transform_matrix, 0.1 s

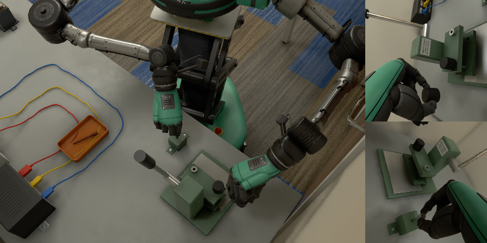R 439 96 88, 6 3 -100, 89 44 7, 1, tips 15 35 124, 16 56 126, 6 44 64, -10 41 57, -22 41 52. L 583 324 142, 47 9 -88, -35 93 -10, 13, tips 15 -27 124, 15 -65 125, 7 -45 63, -10 -43 57, -22 -42 51. Base. Camera 853 309 958, -45 -20 -87, -35 94 -4
right matrix: -0.443 0.894 0.064 0.439 0.897 0.442 0.026 0.096 -0.005 0.069 -0.998 0.088; gripper: 0.001; thumb: 0.015 0.035 0.124; index: 0.016 0.056 0.126; middle: 0.006 0.044 0.064; ring: -0.010 0.041 0.057; little: -0.022 0.041 0.052
left matrix: -0.808 -0.353 0.472 0.583 -0.355 0.931 0.088 0.324 -0.470 -0.096 -0.877 0.142; gripper: 0.013; thumb: 0.015 -0.027 0.124; index: 0.015 -0.065 0.125; middle: 0.007 -0.045 0.063; ring: -0.010 -0.043 0.057; little: -0.022 -0.042 0.051
base: 0.000 0.000 0.000

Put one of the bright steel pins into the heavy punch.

right matrix: -0.443 0.894 0.064 0.439 0.897 0.442 0.026 0.096 -0.005 0.069 -0.998 0.094; gripper: 0.000; thumb: 0.016 0.047 0.121; index: 0.018 0.044 0.122; middle: 0.006 0.045 0.063; ring: -0.010 0.043 0.056; little: -0.022 0.042 0.051
left gripper: 0.000; thumb: 0.015 -0.034 0.122; index: 0.016 -0.057 0.123; middle: 0.007 -0.044 0.063; little: -0.022 -0.042 0.052
